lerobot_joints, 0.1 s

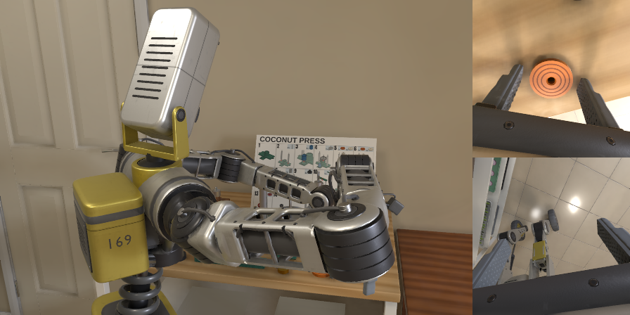R joints 132 69 -122 128 -74 88 -121, 330 -270 214, 0 0 -100, -7 -100 0, 110. L joints 74 15 -91 73 77 -81 -104, 495 48 14, 0 0 -100, 29 -96 0, 69. Torso joints 461. Base. Camera -223 -931 720, 41 86 -30, 90 -44 -3
{"right_j1.pos": 132.4, "right_j2.pos": 69.1, "right_j3.pos": -122.2, "right_j4.pos": 128.2, "right_j5.pos": -74.0, "right_j6.pos": 87.7, "right_j7.pos": -121.1, "right_grip.pos": 100, "left_j1.pos": 74.3, "left_j2.pos": 15.1, "left_j3.pos": -91.2, "left_j4.pos": 72.7, "left_j5.pos": 76.9, "left_j6.pos": -80.5, "left_j7.pos": -104.5, "left_grip.pos": 63, "t1.pos": 460.7, "forward.pos": 0.0, "left.pos": 0.0, "turn_left.pos": 0.0}

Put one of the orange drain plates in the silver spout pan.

{"right_j1.pos": 132.4, "right_j2.pos": 69.1, "right_j3.pos": -122.2, "right_j4.pos": 128.2, "right_j5.pos": -74.0, "right_j6.pos": 87.7, "right_j7.pos": -121.1, "right_grip.pos": 100, "left_j1.pos": 74.3, "left_j2.pos": 15.3, "left_j3.pos": -91.3, "left_j4.pos": 73.4, "left_j5.pos": 76.5, "left_j6.pos": -80.3, "left_j7.pos": -104.0, "left_grip.pos": 43, "t1.pos": 460.7, "forward.pos": 0.0, "left.pos": 0.0, "turn_left.pos": 0.0}
